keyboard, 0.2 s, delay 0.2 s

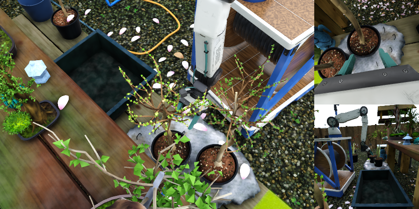R 46 1023 517, -42 76 -49, -71 5 70, 70. Camera 1276, -5 86 50, 100 6 0

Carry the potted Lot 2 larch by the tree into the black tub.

> a1 s2 k1
